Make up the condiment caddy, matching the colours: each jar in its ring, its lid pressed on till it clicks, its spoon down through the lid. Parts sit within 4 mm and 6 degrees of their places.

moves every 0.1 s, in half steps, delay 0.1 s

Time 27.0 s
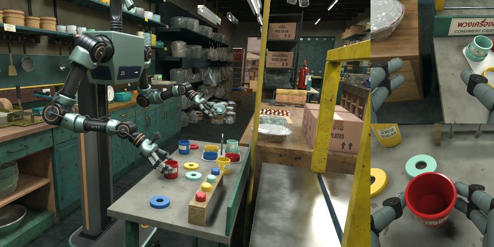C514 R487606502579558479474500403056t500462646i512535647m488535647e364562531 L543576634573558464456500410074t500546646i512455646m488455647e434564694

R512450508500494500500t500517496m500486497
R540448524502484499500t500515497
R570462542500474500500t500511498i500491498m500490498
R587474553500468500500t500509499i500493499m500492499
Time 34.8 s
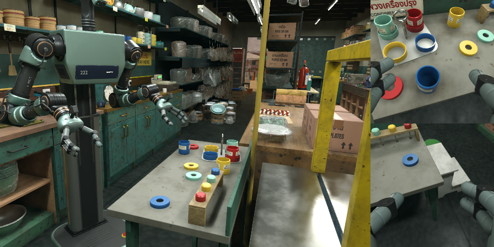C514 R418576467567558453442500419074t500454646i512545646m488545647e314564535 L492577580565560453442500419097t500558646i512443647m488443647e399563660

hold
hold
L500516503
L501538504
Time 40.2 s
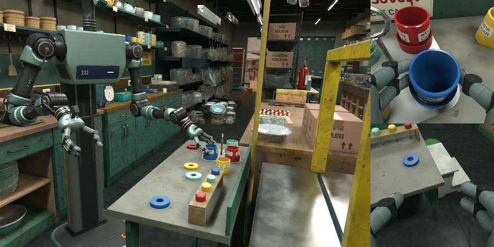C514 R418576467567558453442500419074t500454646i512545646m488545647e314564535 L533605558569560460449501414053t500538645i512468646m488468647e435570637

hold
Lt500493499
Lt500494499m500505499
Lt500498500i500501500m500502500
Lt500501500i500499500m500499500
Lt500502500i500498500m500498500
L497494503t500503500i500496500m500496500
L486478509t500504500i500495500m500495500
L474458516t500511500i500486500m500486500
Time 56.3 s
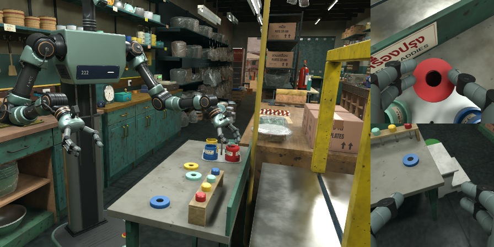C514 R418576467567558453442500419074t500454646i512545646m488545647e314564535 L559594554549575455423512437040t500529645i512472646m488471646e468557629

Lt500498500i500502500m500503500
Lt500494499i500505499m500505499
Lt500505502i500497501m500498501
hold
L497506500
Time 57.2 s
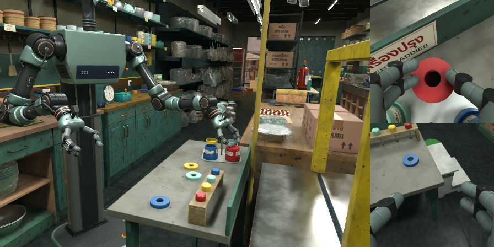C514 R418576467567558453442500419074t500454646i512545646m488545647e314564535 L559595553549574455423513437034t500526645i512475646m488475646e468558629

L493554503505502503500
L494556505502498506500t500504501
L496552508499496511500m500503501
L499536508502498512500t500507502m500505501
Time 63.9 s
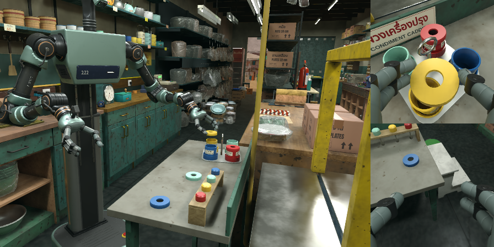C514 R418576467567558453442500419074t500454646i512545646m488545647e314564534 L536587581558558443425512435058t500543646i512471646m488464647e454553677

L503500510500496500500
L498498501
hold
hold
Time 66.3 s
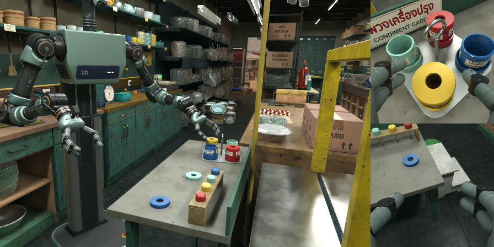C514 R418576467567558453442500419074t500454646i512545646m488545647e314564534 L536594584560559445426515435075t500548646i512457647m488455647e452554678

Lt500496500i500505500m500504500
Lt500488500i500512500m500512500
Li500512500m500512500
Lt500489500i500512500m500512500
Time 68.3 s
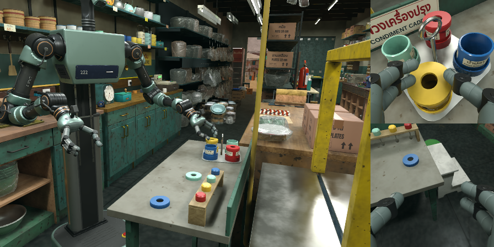C514 R417576467567557453442501419074t500454646i512545646m488545647e314564535 L535596582561555443425517436033t500523644i512475646m488470646e450556676

L500548513501494514500t500507502
L504532515t500503502i500501500m500503500
L507514512504498512500t500500501i500504499m500506499
L508498509t500497499i500505499m500506499
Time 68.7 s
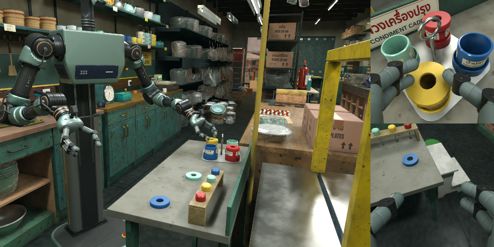C514 R417576467567558453442501419074t500454646i512545646m488545647e314564535 L535596582561556444426516435033t500522644i512475646m488469646e449556675

L506484508
L504482505t500498499
Lt500507502i500496501m500501501
L496494501t500507502
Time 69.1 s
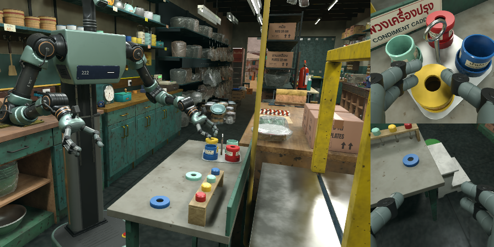C514 R418576467567558453442500419074t500454646i512545646m488545647e314564534 L537594584559559445426515435026t500520643i512479645m488474645e452554677

hold
hold
hold
L491476502t500509500i500491500m500492500
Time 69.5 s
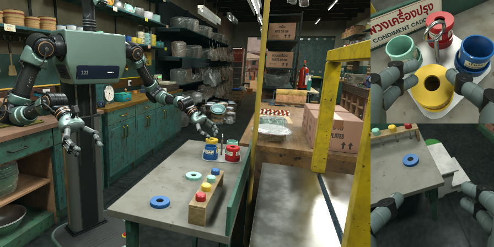C514 R418576467567558453442500419074t500454646i512545646m488545647e314564534 L537594584559559445426514435035t500526645i512475646m488474646e452554678

L481458495500504500500t500517500i500482500m500483500
L471462464499512498500t500524500i500476500m500476500
L469480430497518500500t500526500i500473500m500473500
L469490407497520500500t500520500i500479500m500479500
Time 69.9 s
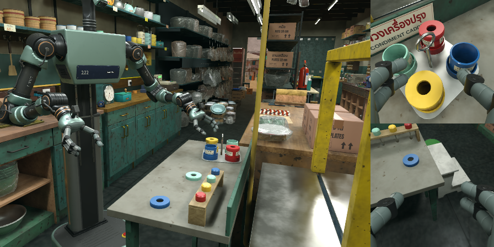C514 R418576467567558453442500419074t500454646i512545646m488545647e314564534 L533588579557558442422514439073t500546646i512456647m488456647e453552679

L469496401497522500500
L469500401497522500500
L469504404498522501500t500502500
L469506404500522500500
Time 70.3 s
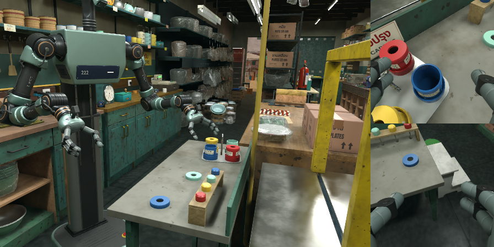C514 R418576467567558453442500419074t500454646i512545646m488545647e314564535 L527587560548557434415513450104t500561646i512440647m488440647e447564659

L469510404497524500500
L471516407497522500500
L473520409497522500500
L470520409497522500500
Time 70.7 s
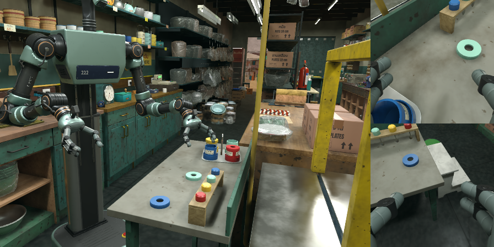C514 R418576467567558453442500419074t500454646i512545646m488545647e314564535 L520590537535556425407513466105t500562646i512439647m488439647e443569638

L469522407497522500500
L471524410498522501500
L475524415500520500500
L479520430499516498500
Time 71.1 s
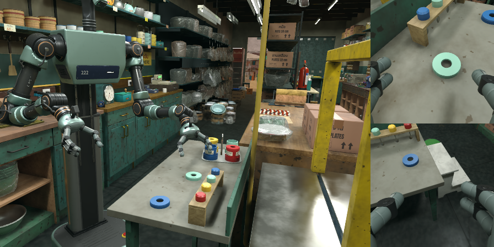C514 R418576467567558453442500419074t500454646i512545646m488545647e314564535 L513596517522555420403512481105t500562646i512439647m488439647e442567621

L483516447497514500500
L490508475
L496500495
hold
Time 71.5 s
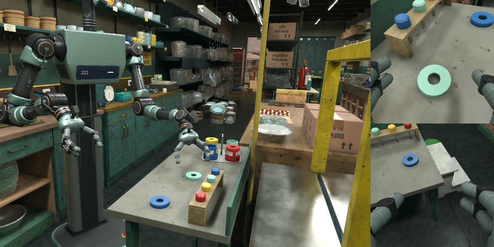C514 R418576467567558453442500419074t500454646i512545646m488545647e314564535 L510599507516554418401512489105t500562646i512439647m488439647e444564612

hold
L502520493t500495500i500504500m500504500
L505542483t500487500i500511500m500512500
L505554478i500511500
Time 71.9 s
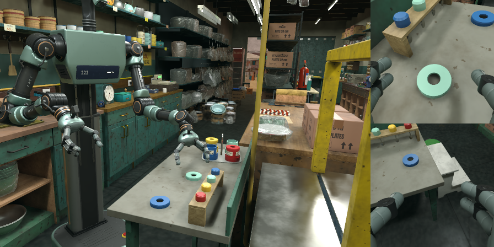C514 R418576467567558453442500419074t500454646i512545646m488545647e314564535 L510602506516554418401512489101t500559646i512441647m488441647e444564611

L504552479i500511500m500512500
L503540485t500496500i500511500m500512500
L501526492t500497500i500512500m500512500
L500514497t500495500i500510500m500505500
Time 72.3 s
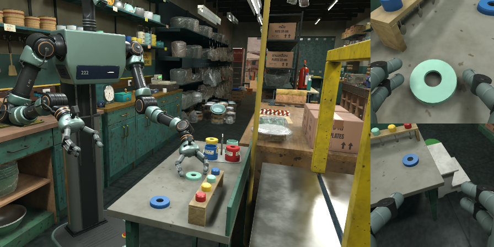C514 R418576467567558453442500419074t500454646i512545646m488545647e314564535 L511612502516554418401512489076t500549646i512455647m488457647e448561606

Lt500493500i500505500m500505500
Lt500491500i500503500
Lt500499500i500503500m500504500
Lt500489498i500511498m500512498
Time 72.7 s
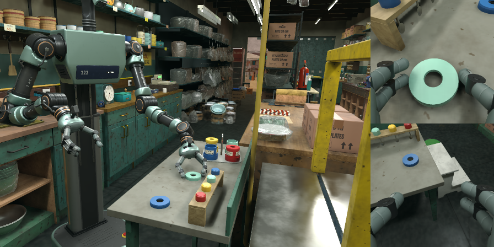C514 R418576467567558453442500419074t500454646i512545646m488545647e314564535 L511613501516554417401512489064t500543646i512462647m488462647e449560605

L501496504t500480496i500519496m500519496
L499476506t500479496
L501448507t500483497i500511498m500518497
L507424515t500490499i500501501m500516498
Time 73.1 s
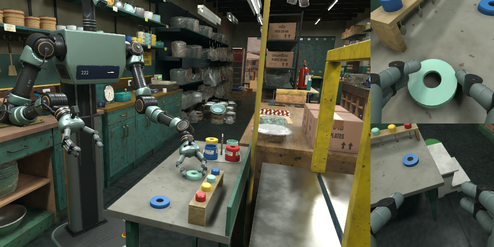C514 R418576467567558453442500419074t500454646i512545646m488545647e314564535 L511610502516554418401512489050t500538645i512480643m488462646e448561606

L516408526500498500500t500494500i500496502m500514499
L524412545t500497500i500493502m500512499
L529416559500496500500t500498500i500494501m500511499
L533432573t500498500i500495501m500509499
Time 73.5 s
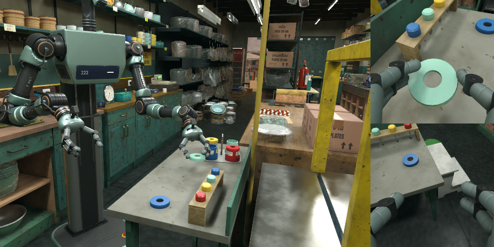C514 R418576467567558453442500419074t500454646i512545646m488545647e314564535 L515592508517555418402512487053t500540645i512476645m488463647e448563611

L537440581500496500500t500498500i500496501m500508499
L539448587m500507499
L539452587500498500500t500498500i500498501
L540456591500498500500i500498500m500505499
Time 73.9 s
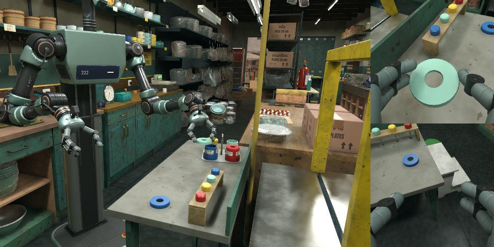C514 R418576467567558453442500419074t500454646i512545646m488545647e314564534 L523580525519555419402512485057t500542646i512472646m488464647e454564624

L540462591500496500500t500498500
L540470591m500505500
L540476594497496500500
L541484595t500496500
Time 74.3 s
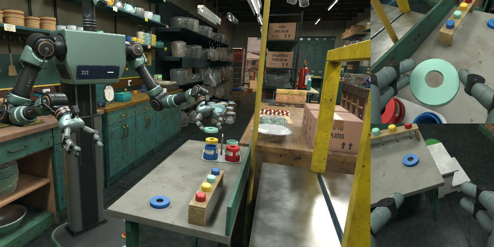C514 R418576467567558453442500419074t500454646i512545646m488545647e314564534 L533573545521555419402512483058t500543646i512471646m488464647e464560643

L542492597500496500500i500501500m500506499
L544500598
L541506595500498500500
L543514594500496500500
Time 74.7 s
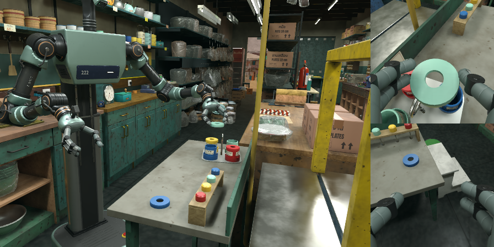C514 R418576467567558453442500419074t500454646i512545646m488545647e314564534 L542572565523555420403512480058t500543646i512471646m488465647e471550665

L546522589t500497499i500499500m500505499
L554536577499496498500
L561546556499494498500t500498500
L560550523t500497500
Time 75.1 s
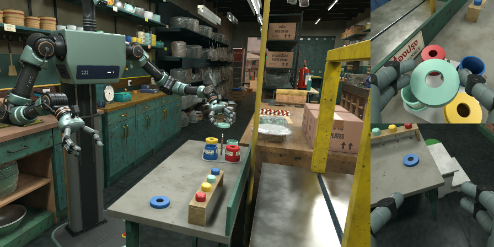C514 R418576467567558453442500419074t500454646i512545646m488545647e314564534 L553578583525554420403512478058t500543645i512471646m488465647e474540676

L551548490500496500500
L531534475t500494500i500501500m500505500
L514518479t500493500i500502500m500506500
hold
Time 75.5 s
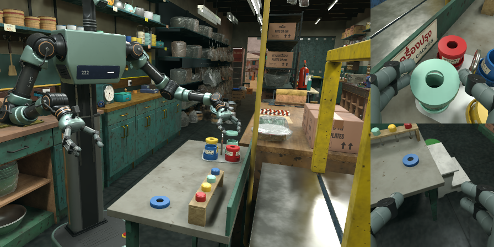C514 R418576467567558453442500419074t500454646i512545646m488545647e314564535 L563587581527554420404512476058t500542645i512471646m488464647e476546664

L499500498t500496500i500501500
Lt500497500m500507499
Lt500498500i500499500
Lm500506499
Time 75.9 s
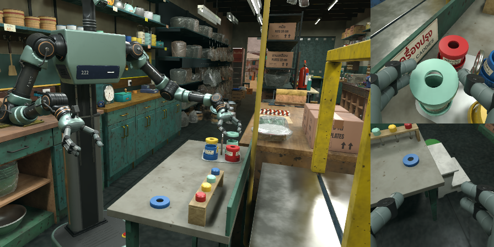C514 R418576467567558453442500419074t500454646i512545646m488545647e314564535 L563588580527554421404512475057t500542646i512472646m488464647e476546662

hold
L496496501t500498499i500499500
L496496501m500505499
Lt500498500
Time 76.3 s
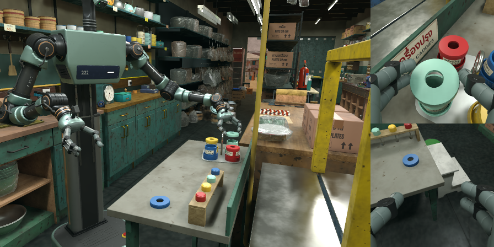C514 R418576467567558453442500419074t500454646i512545646m488545647e314564535 L563588580527554421404512475058t500543645i512471646m488465647e476546662

L497496500t500497500
Lt500496500
Lt500494500i500501500m500505500
L500504500
L503514500t500495500
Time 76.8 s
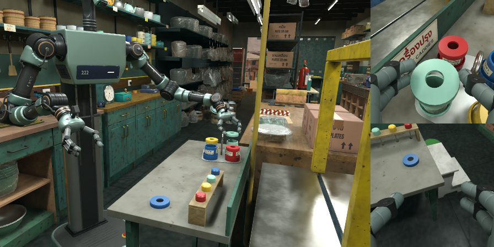C514 R418576467567558453442500419074t500454646i512545646m488545647e314564535 L563588580527554421404512475058t500542645i512471646m488464647e476546662

L504522502503500500500t500497500m500506499
L503526500
L500524500t500498500i500499500m500506499
L498522501
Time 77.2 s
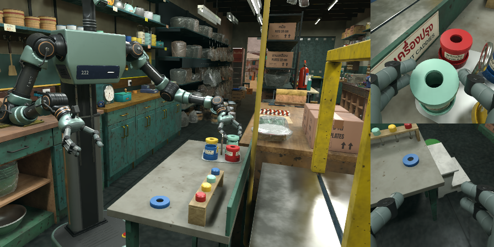C514 R418576467567558453442500419074t500454646i512545646m488545647e314564535 L564593580527555421404512475057t500542646i512472646m488464647e477547659

L498520501m500505499
L497516500
L497510500
L498502501
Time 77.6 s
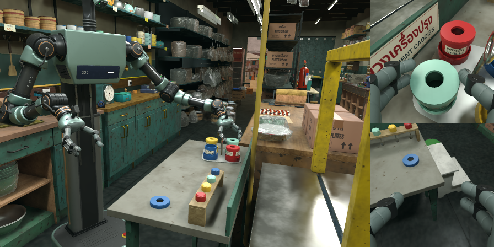C514 R418576467567558453442500419074t500454646i512545646m488545647e314564535 L564597580527555421404512475058t500543646i512471646m488465647e476549656

Lt500496500i500501500
hold
Lm500506500
hold
hold
L498500501t500497500i500499500m500505499
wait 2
L498498501t500498500m500504500
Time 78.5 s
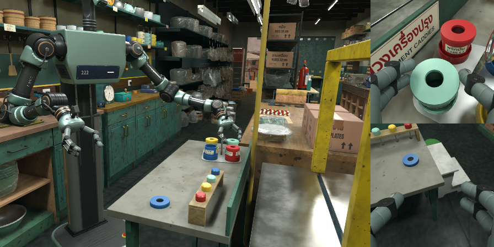C514 R418576467567558453442500419074t500454646i512545646m488545647e314564535 L564598580527555421404512475059t500543646i512471646m488464647e476549656

L498496501t500499500m500501500
Lt500501500m500499500
L498494501t500502500i500498500m500498500
L494482502500502497500t500504500i500496500m500497500
L490470503501504494500t500505500i500495500m500496500
L491474502t500505500i500486500m500492500
Lt500501500
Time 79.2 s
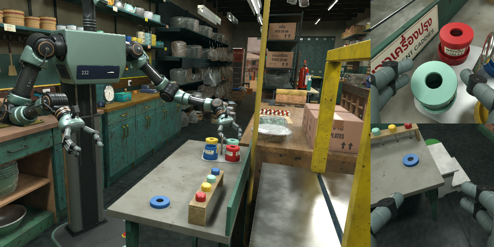C514 R418576467567558453442500419074t500454646i512545646m488545647e314564535 L564595581527555421404514477065t500547646i512468646m488461647e476548659

L497496500502500499500t500498499i500490500
hold
Lt500498500
Lt500496500i500505500m500504499
